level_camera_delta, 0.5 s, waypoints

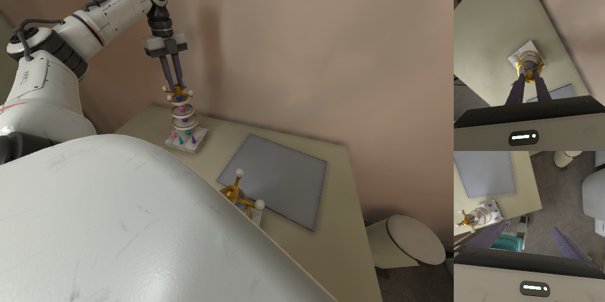R 309 89 -24, 0 100 0, 71 0 -70, 128. L -198 280 584, 0 100 0, 73 0 68, 26. Base. Head 45 49. Camera 562, 0 75 66, 100 0 0

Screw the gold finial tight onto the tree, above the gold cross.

R500500500 L499499501500622500474 B500500500
